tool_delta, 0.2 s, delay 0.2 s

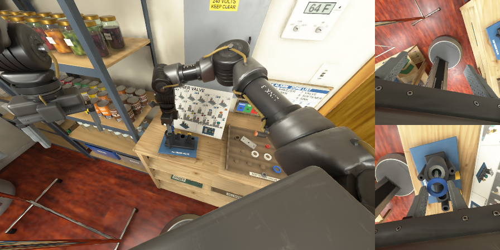R -90 510 444, 0 100 0, 14 0 99, 38. L -316 278 216, -7 99 -13, 82 13 56, 110. Head -20 48. Camera 1522, 0 74 67, 100 0 0

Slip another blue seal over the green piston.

R512500521500501500495 L500500500
